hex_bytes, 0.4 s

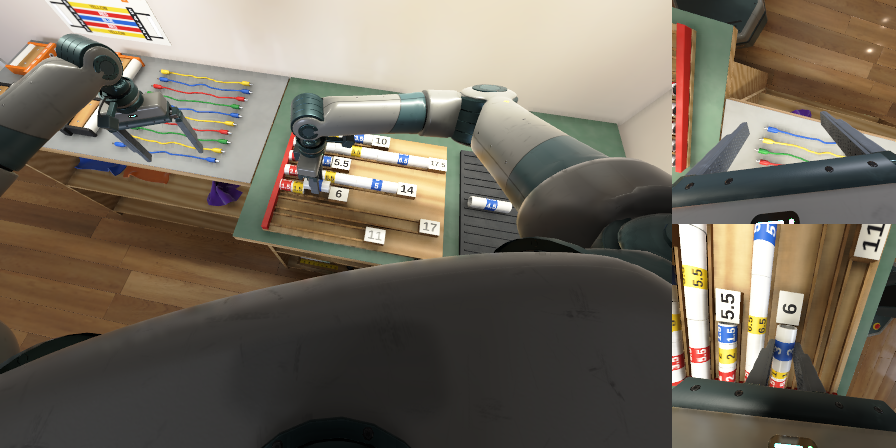R -55 665 399, 0 100 0, -19 0 -98, 32. L -444 586 453, 0 100 0, -98 0 -21, 128. Base. Head -12 68. Camera 1533, 0 93 38, 100 0 0

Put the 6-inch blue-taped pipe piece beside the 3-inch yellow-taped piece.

7E180A904800800800D47800800800800800800000800800800800800
